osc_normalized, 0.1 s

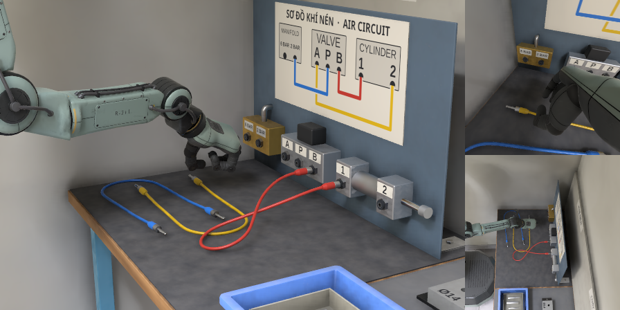R 597 208 52, 5 46 -89, 100 -10 0, 10, tips 22 36 128, 23 77 130, 8 52 90, -13 48 80. Base. Camera -61 -1203 556, 43 85 -29, 89 -46 -2

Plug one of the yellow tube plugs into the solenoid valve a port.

[-0.007, 0.014, -0.018, 0.000, 0.005, 0.040, 0.82, 0.000, 0.000, 0.000, 0.000, 0.000, 0.000, 0.000, 0.000, 0.000, 0.000, 0.000, 0.000, 0.000, 0.000, 0.000]
